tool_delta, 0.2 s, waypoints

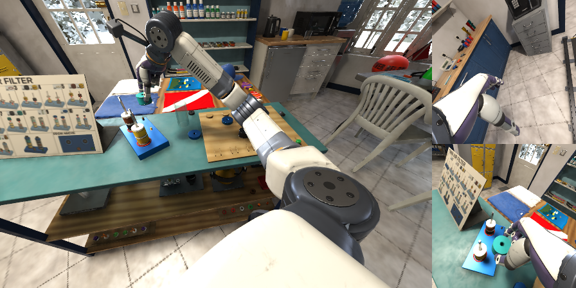R -251 228 479, -28 93 -23, -58 3 82, 25, tips 15 19 124, 15 74 125, 6 45 63, -10 42 56, -22 42 51. L -569 242 -544, 0 100 0, 64 0 77, 96, tips 15 12 123, 21 -106 124, 4 -106 125, -13 -107 122, -28 -104 102. Base. Head -43 44. Camera 447, 0 69 72, 100 0 0

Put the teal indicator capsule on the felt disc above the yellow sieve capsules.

R544501513500500500485t501514498i502486498m500500500r500500501l501500500 L500500500500500500500
